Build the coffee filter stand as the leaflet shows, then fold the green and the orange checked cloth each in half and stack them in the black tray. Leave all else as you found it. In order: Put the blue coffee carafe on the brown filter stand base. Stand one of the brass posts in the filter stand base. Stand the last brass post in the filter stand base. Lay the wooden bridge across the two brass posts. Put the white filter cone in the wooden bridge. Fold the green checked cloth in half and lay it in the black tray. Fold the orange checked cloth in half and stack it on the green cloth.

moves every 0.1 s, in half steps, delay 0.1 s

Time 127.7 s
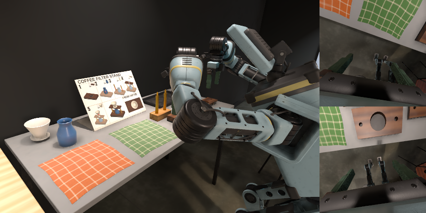C521 R574563512500600501558499582110e620542562 L524572444500600500558500582110e524552376

hold
R500496500 L500496500
R500486500e503484499 L500486500e503484499
R501470498e505468498 L501472498e505470498
R503458499e506458496 L503458499e505460498
R502452501502500501500e505456493 L502450501e504456501
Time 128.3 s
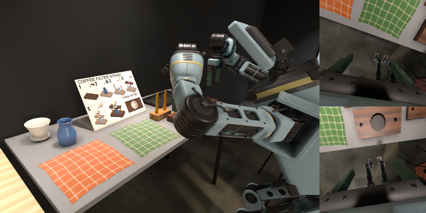C521 R574558512500600501558499582110e621539562 L525568444500600500558500582110e524549376

R500448500e505454493 L500448500501500503500e503456503
R500450500e506454494 L500452500e504456499
R500458500e508458496 L500458500e504458499
R500462500e506462496 L500460500e504460499
R500462500499500502500e506462496 L500462500e504462499
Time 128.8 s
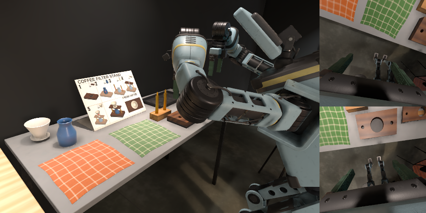C521 R574545512500600502558499582110e622526560 L525554444499600500558501582110e525537376

R501464498e506464496 L500464500e504464499
R500464500e506466496 L500464500e504466499
R500468500e504468495 L500468500e504468499
R500464500e506462494 L500464500e504464499
R500462500e506460494 L500462500e507462498
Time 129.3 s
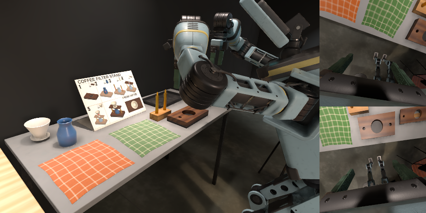C521 R574535512499600501558499582110e624516559 L525545444499600500558501582110e527527376

R500460500e507458492 L500460500e509458499
R500462500e510458491 L500460500e509458499
R500468500e510462491 L499468502e509462499
R497480501e509472493 L499480502e510468497
R497494503499500497500e506486496 L497494501499500497500e507480498
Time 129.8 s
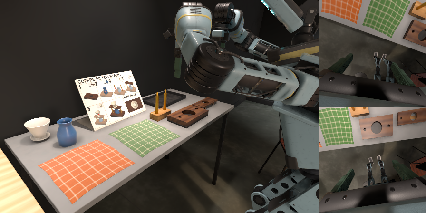C521 R574525512499600501558499582110e626505557 L525535444499600500558501582110e529516376

R497504501 L497504501
hold
R500496500
hold
hold
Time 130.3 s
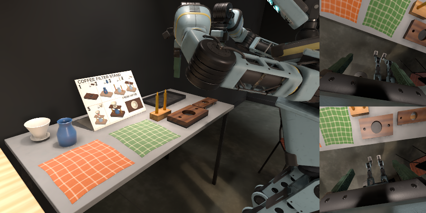C521 R573526512500600501558499582110e627504556 L524535445500600500558500582110e530514376

B503502499
B510506495
B519512489
B529518484
B538523479
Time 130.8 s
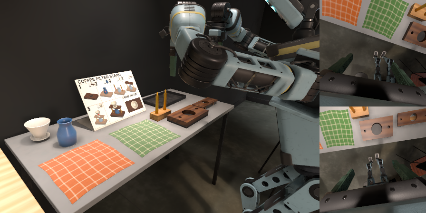C521 R569525514500600501560499580110e624504557 L519534448500600500559501580110e524513378

B545527476
B551530473
B555532471
B557533469
B557533469
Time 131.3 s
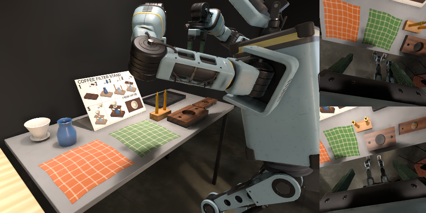C521 R546525526500600501567499574110e606504562 L489535464500600500567500574110e490513394

B555532470
B552530472
B547528475
B541524478
B532519482
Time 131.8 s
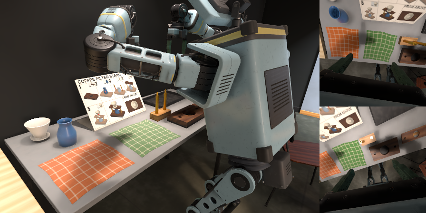C521 R522525541501600501575499567110e586504571 L459535486500600500575500567110e452513416

B523514487
B514509492
hold
hold
hold
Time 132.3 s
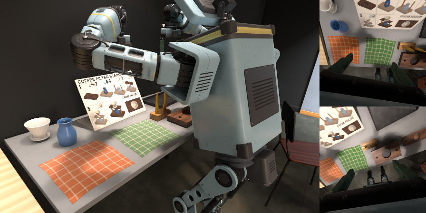C521 R515525546501600501577499564110e578504575 L450535494500600500577500564110e438513426

hold
hold
L483516494500490500500e500498481
L469530485500476500500e502494465
L455544478500464500500e502498456
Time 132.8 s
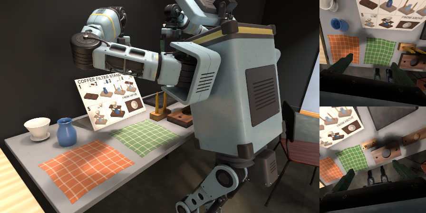C521 R516525546501600501577499564110e579504575 L449537492500600500573500568110e438513424

L442554473500454500500e502510452
L434564471500448500500e501520454
L432566470500448500500
L430566469502448501500
L431566468502446501500
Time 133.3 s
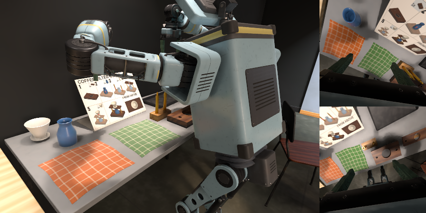C521 R516525546500600501577499564110e579504575 L432553485500600499536500593110e439517412

L431566468500446500500
L430566469500446500500
L430568469499446502500
L431566468499448502500
L433564468502448501500
